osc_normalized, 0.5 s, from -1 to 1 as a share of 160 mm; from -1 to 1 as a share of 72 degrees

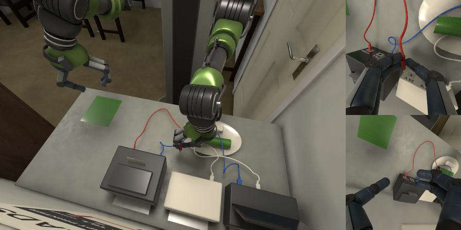R 473 -95 269, -9 16 -98, -63 75 18, 50, tips 0 -34 131, 12 32 132, -12 33 132. L 477 199 110, 13 -40 -91, -23 88 -42, 5, tips 0 12 146, 12 -9 147, -12 -10 147. Base. Camera 701 258 635, -51 -21 -83, -39 92 0

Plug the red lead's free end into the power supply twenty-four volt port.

[0.000, 0.000, 0.000, 0.000, 0.000, 0.000, 0.21, 0.000, 0.000, 0.000, 0.000, 0.000, 0.000, 0.000, 0.000, 0.000, 0.154, 0.084, -0.325, 0.134, -0.024, -0.062, 1.00, 0.000, 0.000, 0.000, 0.000, 0.000, 0.000, 0.000, 0.000, 0.000, 0.000, 0.000, 0.000]
